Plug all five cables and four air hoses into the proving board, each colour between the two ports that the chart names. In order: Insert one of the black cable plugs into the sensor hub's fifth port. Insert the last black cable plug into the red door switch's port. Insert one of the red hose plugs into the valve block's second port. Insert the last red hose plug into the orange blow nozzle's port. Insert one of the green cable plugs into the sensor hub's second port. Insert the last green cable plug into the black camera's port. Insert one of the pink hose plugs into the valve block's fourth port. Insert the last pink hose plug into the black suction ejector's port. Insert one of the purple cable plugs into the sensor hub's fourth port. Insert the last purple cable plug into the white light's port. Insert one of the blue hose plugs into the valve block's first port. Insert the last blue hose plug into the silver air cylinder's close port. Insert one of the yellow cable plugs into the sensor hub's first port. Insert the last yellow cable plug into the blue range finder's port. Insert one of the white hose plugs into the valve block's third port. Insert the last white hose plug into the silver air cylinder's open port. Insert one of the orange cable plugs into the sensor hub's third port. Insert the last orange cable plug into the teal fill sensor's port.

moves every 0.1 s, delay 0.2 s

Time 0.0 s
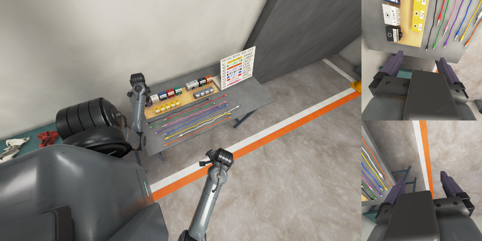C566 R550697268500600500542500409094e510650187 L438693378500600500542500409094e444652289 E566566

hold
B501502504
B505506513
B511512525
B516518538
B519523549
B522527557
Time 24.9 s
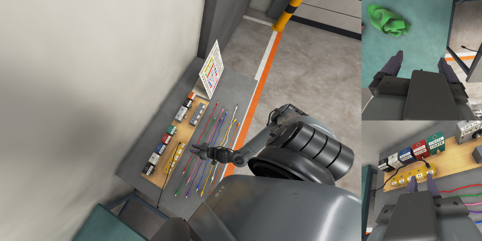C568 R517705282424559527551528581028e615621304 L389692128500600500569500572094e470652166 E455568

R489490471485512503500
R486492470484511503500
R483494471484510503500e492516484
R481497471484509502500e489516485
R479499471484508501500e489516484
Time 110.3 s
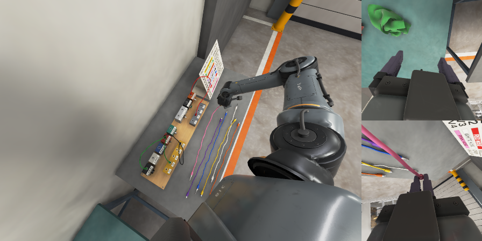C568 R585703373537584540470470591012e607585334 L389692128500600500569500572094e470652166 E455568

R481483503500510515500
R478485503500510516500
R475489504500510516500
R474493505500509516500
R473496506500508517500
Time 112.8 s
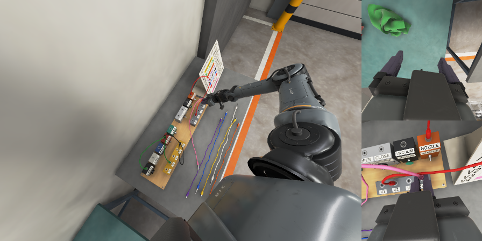C568 R545712374450582527548500588012e606589326 L389687124500600500570500571094e470647161 E455568

R500506500501500501500
R500512500
R500511499
R500507500
R500505500
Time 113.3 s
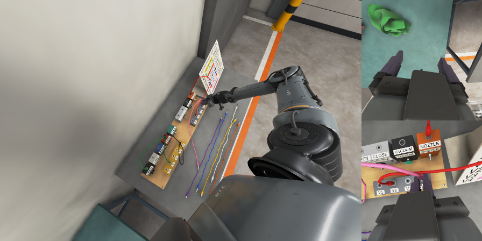C568 R545715374449581528547500588012e605592326 L389687124500600500570500571094e470647161 E455568

R500505500
hold
hold
R500500500501501502500
R499496500503500504500
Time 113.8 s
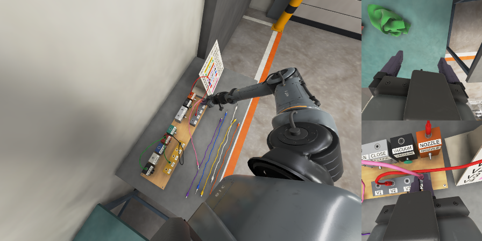C568 R546717374448581528547500588012e603594326 L389687124500600500570500571094e470647161 E455568

R499495500502500503500
hold
R500501500500500501500
R500504500
R500506500
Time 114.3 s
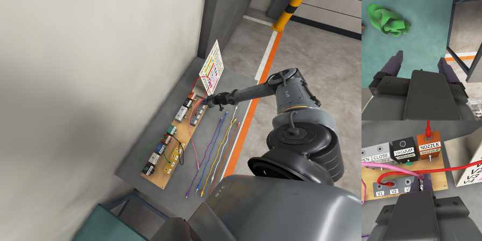C568 R545716374445578530548500588012e605594325 L389687124500600500570500571094e470647161 E455568

R500506500
hold
hold
R500500499497500493500
R501496499495500488500
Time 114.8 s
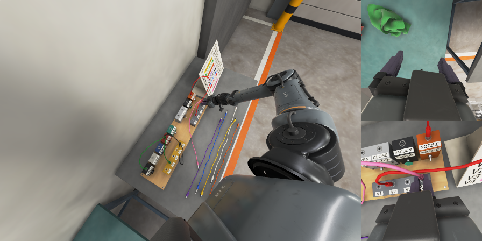C568 R545717374444577530548501588012e604595325 L389687124500600500570500571094e470647161 E455568

R501495499496500492500
hold
R500502500
R500505500
R499506500
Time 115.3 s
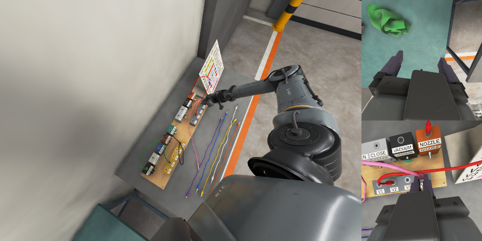C568 R546715374453585525548500588012e604591326 L389687124500600500570500571094e470647161 E455568

R500505500
hold
R501501499
hold
hold
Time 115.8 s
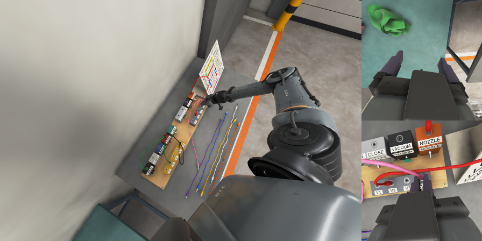C568 R545718374453584526548500588012e603593326 L389687124500600500570500571094e470647161 E455568

R501507499499500499500
R501513498
R502514496499500498500
R503519494
R503524493498500496500
R503527493
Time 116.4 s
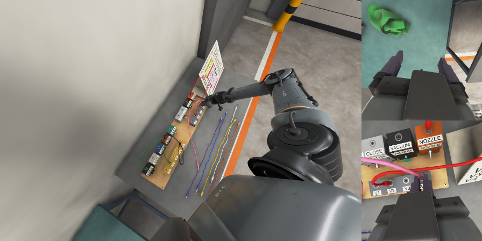C568 R545720374452584525548501588012e601595326 L389688124500600500570500571094e470647161 E455568

R502517494
R502510495
R500504498499500499500
R499498501500500500500
R499497501
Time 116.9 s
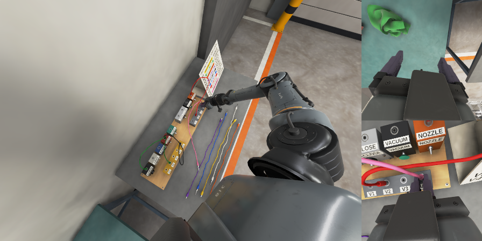C568 R546724374453585525548500588012e599599325 L389688125500600500570500571094e470647161 E455568

hold
R499497502500500501500
hold
hold
R499498501
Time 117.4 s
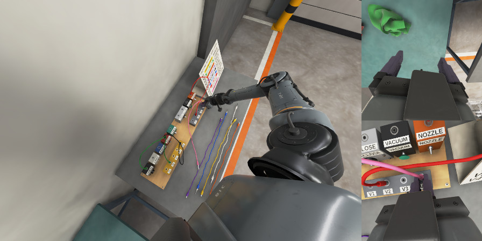C568 R546724374453585525548500588012e599598326 L389687124500600500570500571094e470647161 E455568

R499500500500500500516
hold
hold
hold
hold
hold
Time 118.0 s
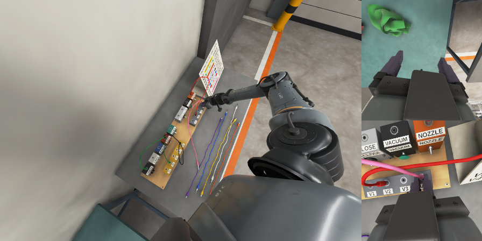C568 R546724374454585525548500588012e599599326 L389687124500600500570500571094e470647161 E455568

R503499498
R507488496e509487502
R512476493e518475502
R517466486499501499500
R519461476496502498500
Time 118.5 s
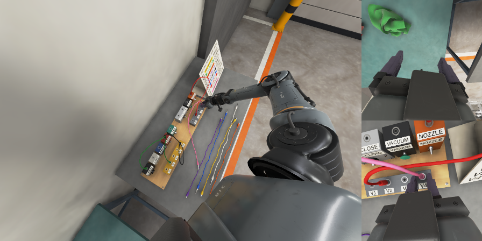C568 R546722373453585525548500588028e601596326 L389687124500600500570500571094e470647161 E455568

R515465468492505495500
R509472463488507493500
R502478460486508492500
R500484458485508491500
R496488457485508490500
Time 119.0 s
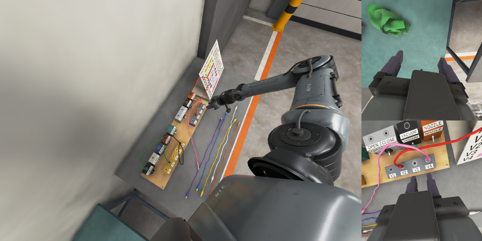C568 R552708365461590518553506585028e614582330 L389692128500600500569500572094e470652166 E455568

R493491456485508490500
R490494456485508490500
R489497455485508490500
R487499455485508490500
R487500456485509490500
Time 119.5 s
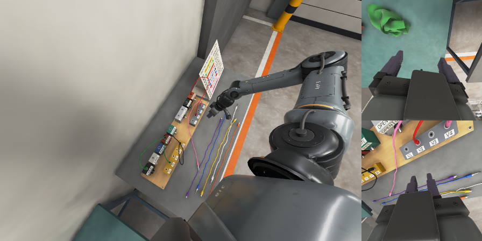C568 R550701341480598497568516572028e614579330 L389692128500600500569500572094e470652166 E455568

R486500455485509491500e478515511
R486500455486508491500
R486500456486508490500
R486502456485508490500
R486503457485508491500
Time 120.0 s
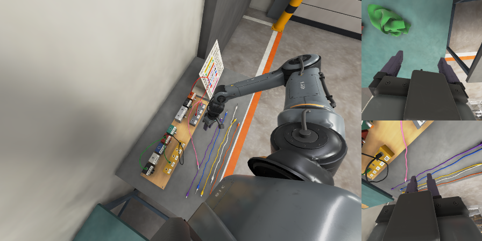C568 R545696310495596472582520553028e606582329 L389687124500600500570500571094e470647161 E455568

R486505457486508491500
R487509457486508490500
R487513458485508491500
R488517461486508491500
R490521464486508491500e472527493
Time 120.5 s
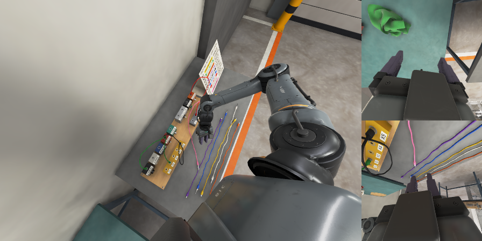C568 R537699283506583444593515532028e589598330 L389687124500600500570500571094e470647161 E455568

R491527469486508491500
R493531474486508491500
R496535480488507492500
R498537486491506494500
R499530493495504497500
